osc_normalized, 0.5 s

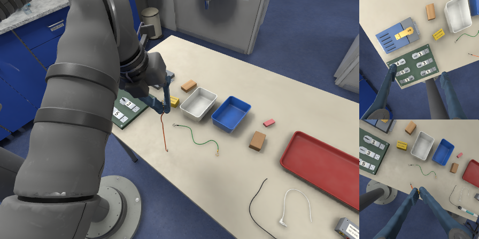R 590 -72 271, 23 11 -97, 92 -36 17, 2. L 502 267 268, 0 0 -100, 0 -100 0, 124. Camera 572 -375 617, 11 58 -81, 95 -29 -8

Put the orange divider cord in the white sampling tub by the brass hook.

[0.339, 0.360, 0.394, 0.089, -0.190, 0.002, 1.00, 0.000, 0.000, 0.000, 0.000, 0.000, 0.000, -1.00]
